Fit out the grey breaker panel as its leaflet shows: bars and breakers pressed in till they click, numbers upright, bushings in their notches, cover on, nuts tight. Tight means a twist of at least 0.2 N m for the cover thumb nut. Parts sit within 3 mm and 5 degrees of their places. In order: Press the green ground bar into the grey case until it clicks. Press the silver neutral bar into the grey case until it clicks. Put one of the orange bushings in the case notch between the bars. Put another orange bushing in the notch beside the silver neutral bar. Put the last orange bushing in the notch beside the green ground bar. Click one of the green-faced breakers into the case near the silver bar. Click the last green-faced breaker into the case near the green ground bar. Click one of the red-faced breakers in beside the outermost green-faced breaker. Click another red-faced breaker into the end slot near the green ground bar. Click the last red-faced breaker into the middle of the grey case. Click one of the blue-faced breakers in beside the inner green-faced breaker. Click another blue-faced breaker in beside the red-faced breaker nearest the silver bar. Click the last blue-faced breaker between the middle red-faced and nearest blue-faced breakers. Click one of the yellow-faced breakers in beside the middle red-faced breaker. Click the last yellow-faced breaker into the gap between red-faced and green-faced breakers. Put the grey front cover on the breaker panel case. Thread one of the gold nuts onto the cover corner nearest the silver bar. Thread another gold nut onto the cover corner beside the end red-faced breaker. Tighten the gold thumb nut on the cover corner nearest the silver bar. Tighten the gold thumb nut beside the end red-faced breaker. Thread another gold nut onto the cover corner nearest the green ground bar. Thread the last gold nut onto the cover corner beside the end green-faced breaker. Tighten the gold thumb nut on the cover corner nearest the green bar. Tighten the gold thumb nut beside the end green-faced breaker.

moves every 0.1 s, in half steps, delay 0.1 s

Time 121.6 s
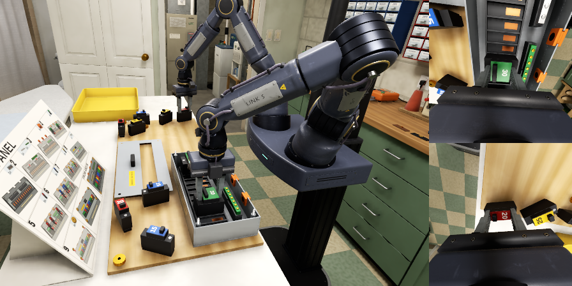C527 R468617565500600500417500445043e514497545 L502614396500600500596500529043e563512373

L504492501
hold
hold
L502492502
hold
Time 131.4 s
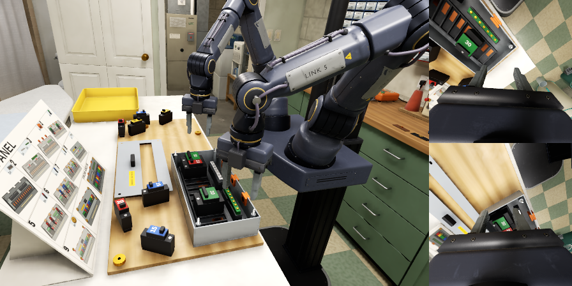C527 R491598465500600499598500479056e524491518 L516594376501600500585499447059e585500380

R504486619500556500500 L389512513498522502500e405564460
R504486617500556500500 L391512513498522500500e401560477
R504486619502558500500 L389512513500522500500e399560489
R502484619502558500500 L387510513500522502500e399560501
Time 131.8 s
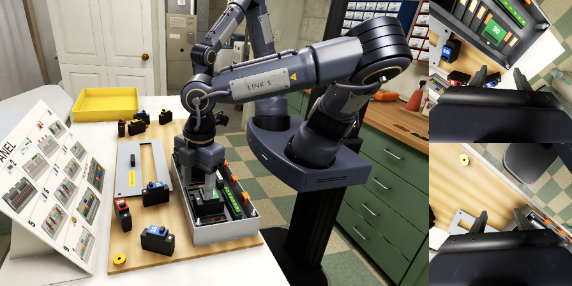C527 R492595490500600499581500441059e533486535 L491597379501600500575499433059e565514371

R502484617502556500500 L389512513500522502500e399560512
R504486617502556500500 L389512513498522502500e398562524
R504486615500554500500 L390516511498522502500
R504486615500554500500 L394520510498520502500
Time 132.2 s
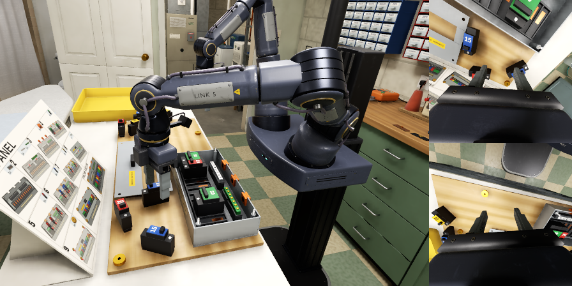C527 R492592514500600500550500413059e544485549 L467599382501600500563500422059e544527373

R503486601502548500500 L410528508498518502500
R502490577502538500500 L436536506500512502500
R501494546502522500500 L466532501500508502500
R501496520 L488516498
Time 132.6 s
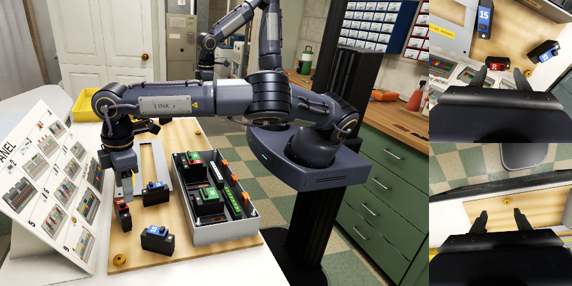C527 R493590535500600499517499402059e554486558 L448606385501600500553500415059e526540383

L500504498
R502498500500500500500
hold
hold
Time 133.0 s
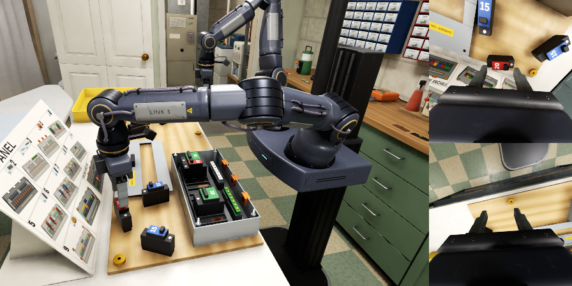C527 R493589537500600500513500401059e554486559 L446608385500600500551500414059e525542384

L502498500
hold
R502500498
hold
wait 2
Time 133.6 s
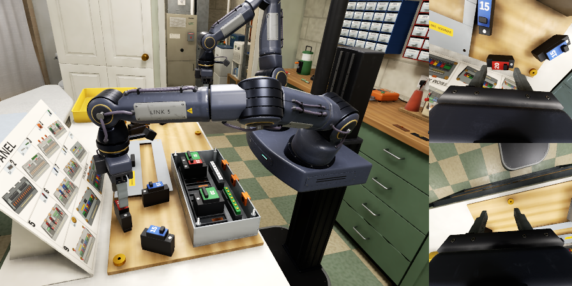C527 R493589537500600500513500401059e554486559 L446608385500600500552500414059e525542384

L502516502500496500500
R502498500 L502532502500492500500
L502540502
L502536500
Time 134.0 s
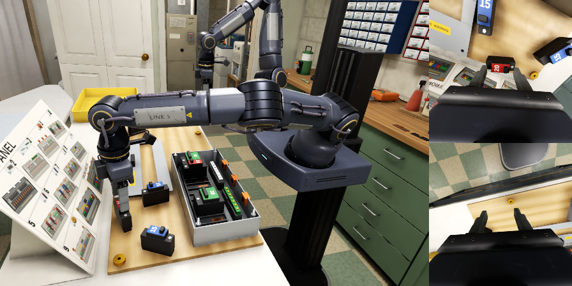C527 R493589537500600500513500401059e554486559 L446613385500600500554500416059e524543384

L502522500
hold
hold
L502498502500498500460
L502498502500498500460
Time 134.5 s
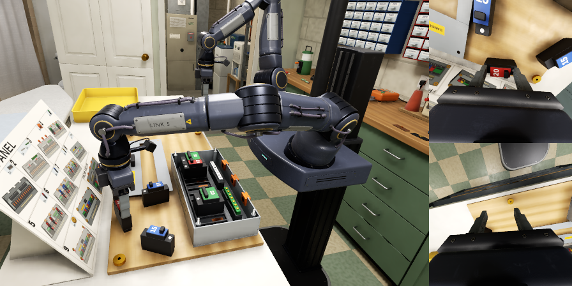C527 R493589537500600500513500401059e554486559 L446617385500600500555500416059e524545384

L502498500500500500460
L502498500500500500460
L502498500500500500490
L502498502500500500490
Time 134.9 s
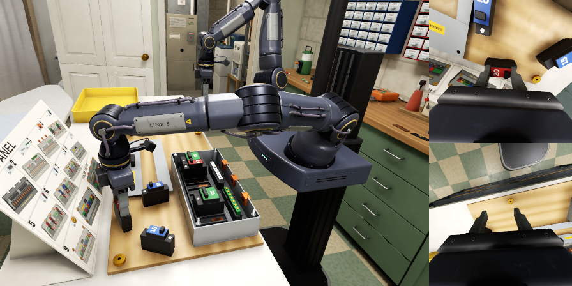C527 R493589537500600500513500401059e554486559 L446617385500600500555500417043e524545384

L502498502500500500490
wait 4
L504466499500502500500e504492499
L506434501500506500500e508476501
L518412499498514500500e519460495
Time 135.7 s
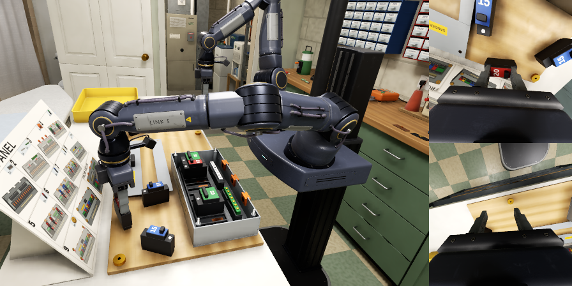C527 R493589537500600500513500401059e554486559 L447612385500600500554500416043e524545384

L532410499500526500500e531450489
L552416496500544500500e549444476
L570430497500562500500e564446466
L581450498500570500500
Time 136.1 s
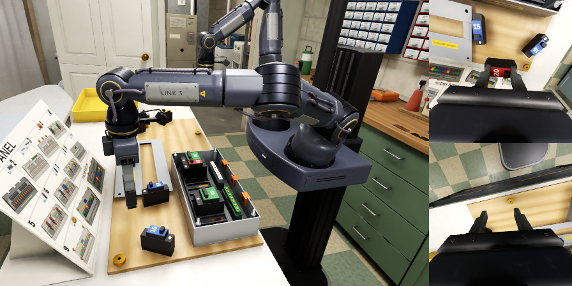C527 R493589537500600500513500401059e554486559 L455595384500600499532499405043e531534381

L587466497502574500500
L588482496502576498500
L587492497500576498500e574478466
L587498497500578500500e576484468
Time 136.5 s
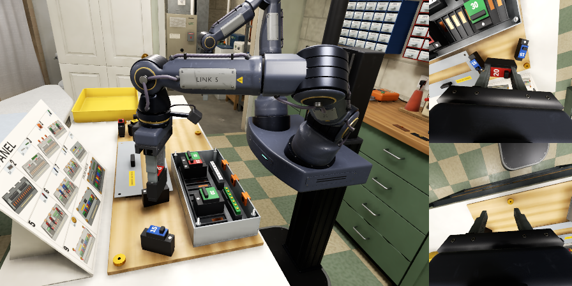C527 R493589537500600500513500401059e554486559 L472589383500600500479500402043e548524373

L588502496500578500500e579484472
L587508497500574498500e576488478
L588514496500576498500
L586528495502574498500
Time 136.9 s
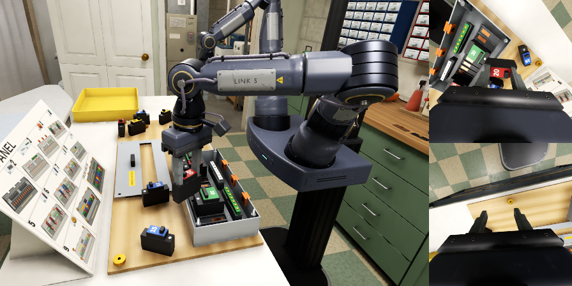C527 R493589537500600500513500401059e554486558 L490590382500600499429499429043e564521366

L578540496502570500500
L561556499500554500500e546518481
L540562500500536500500e523528480
L520560501500518500500e503530481
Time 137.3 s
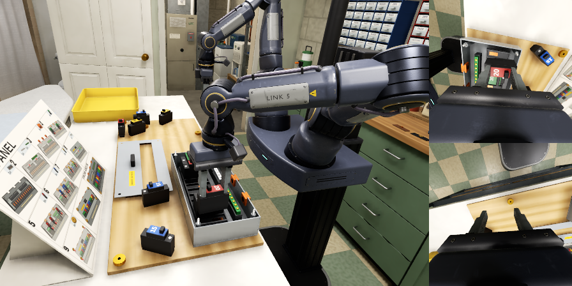C527 R493589537500600500513500401059e554486559 L505600381500600500406500467043e578521363

L508550501e494526487
L504532501
L502514502500500500500
L502502500
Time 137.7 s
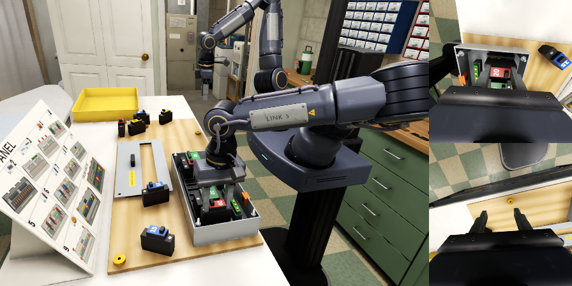C527 R493589537500600500513500401059e554486559 L506610381500600500404500472043e578527360

hold
hold
L502498502
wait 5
L501502504
L499506504
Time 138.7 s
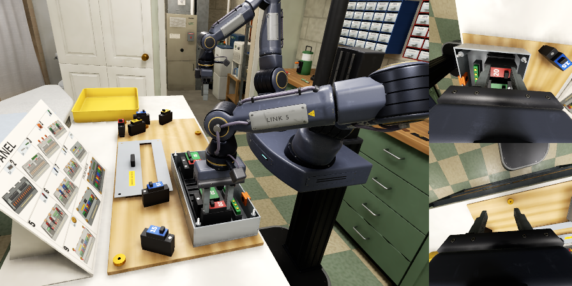C527 R493589537500600500513500401059e554486559 L506610381500600500404500472043e578527360

L499510504
L500510502
L502516502
L502520502
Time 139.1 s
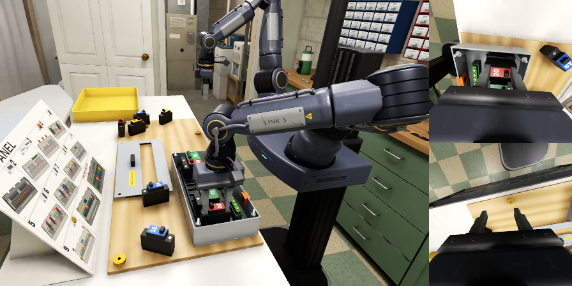C527 R493589537500600500513500401059e554486559 L506612381500600500404500471043e577528359

L500520502
L500522502
L500524502
L502522502
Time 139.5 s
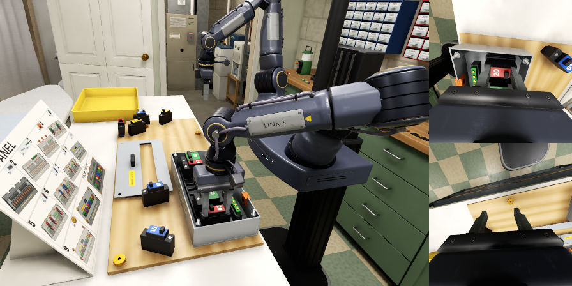C527 R493589537500600500513500401059e554486558 L506614381500600500404500471043e576529359

L502510502
L500496502
L500492502
hold
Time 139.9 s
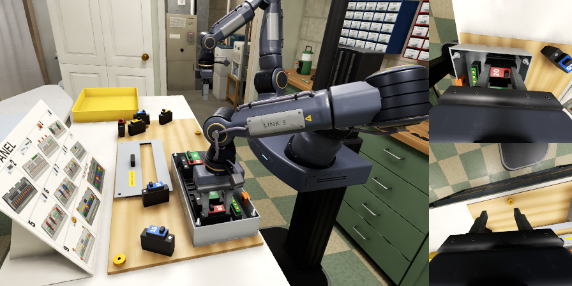C527 R493589537500600500513500401059e554486558 L506614381500600500404500471043e576528359

hold
hold
L502498502
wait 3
L502498502500500500511
hold
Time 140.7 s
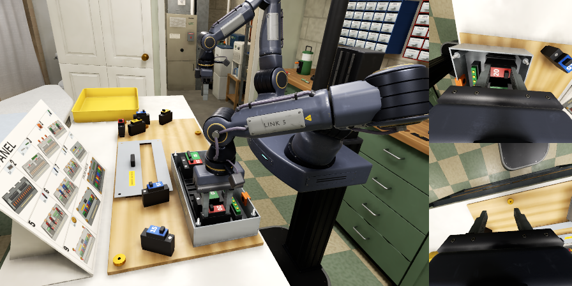C527 R493589537500600500513500401059e554486559 L506614381500600500404500471043e576528359

hold
hold
L502496502
L500476502
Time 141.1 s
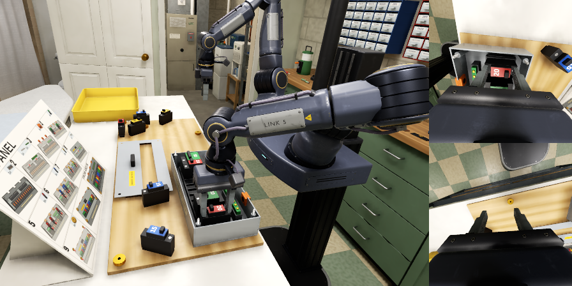C527 R493589537500600500513500401059e554486559 L506614381500600500404500471054e576528359

L502448502
L518432509500490500500
L539434518500476500505e543448528
L561444527500464500500e558440537
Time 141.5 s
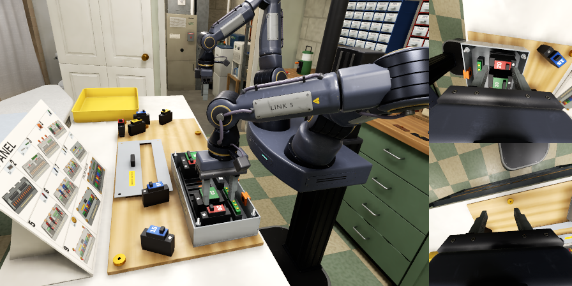C527 R493589537500600500513500401059e554486559 L508603382500600500406500467054e579522362

L576450533500454500506e569428554
L582456536500450500500e572422570
L580462536502450500500
L567470530502458500500
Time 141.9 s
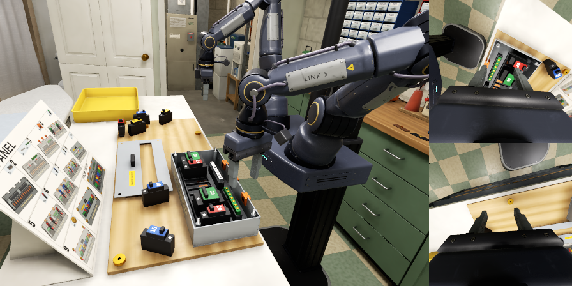C527 R493589537500600500513500401059e554486559 L524593388500600499422499438060e594507373

L552476524502466500500
L531486515500480500500
L513496506
hold
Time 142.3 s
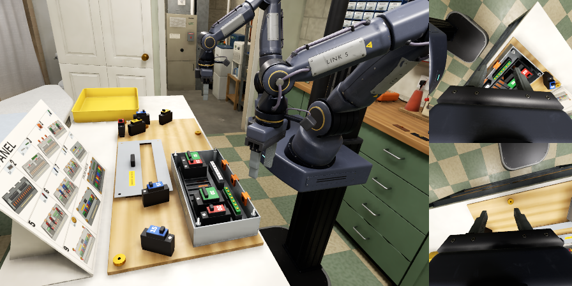C527 R493589537500600500513500401059e554486558 L533589393499600499436499423060e603495389

hold
hold
B500500508
B500500523
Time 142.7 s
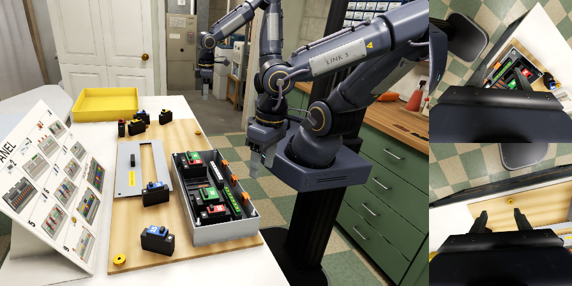C527 R493589537500600500514500401059e554486559 L533589392500600499436499423060e603495389

B500500541
B499500554
B499500561
B499500559
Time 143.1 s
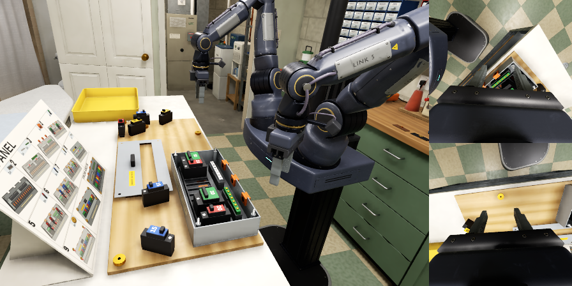C527 R488589526500600500524500403059e547486554 L543589387500600499445499417060e614495391

B500500552
B500499537
B500499518
hold
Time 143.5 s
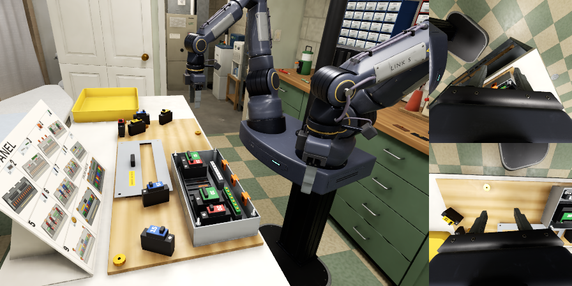C527 R483589510500600500539500408059e537486547 L560589381500600499458499409060e628495396

hold
hold
R466504503500502500500
R428510507500504500500
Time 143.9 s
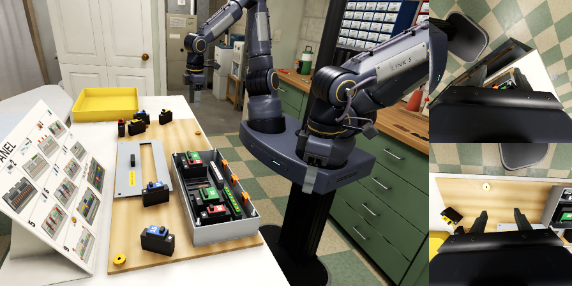C527 R483589511500600500539500408059e537486547 L560589381500600499458499409060e628495396

R402516507500504500500
R390518509500506500500
R382518510500506500500
R378516511500506502500
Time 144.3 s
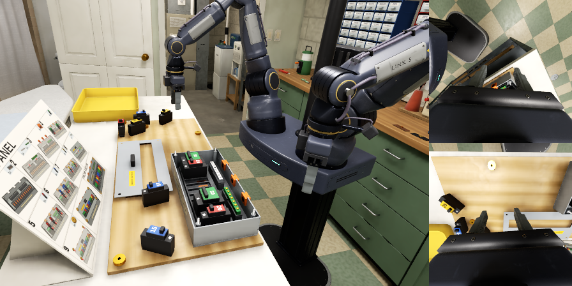C527 R461593512501600500535500406059e523487534 L560589381500600499458499409060e628495396

R380516510500506502500
R378518511500506502500
R378520511500506502500
R376520511498506502500
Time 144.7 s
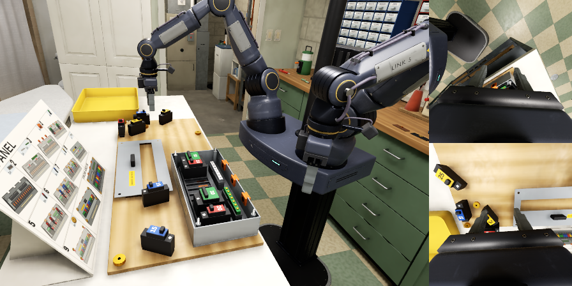C527 R436597515501600500531500405059e504496523 L559589381500600499458499409060e628495396

R382522510498506502500
R388528509500506502500
R412538508500506502500
R442542505
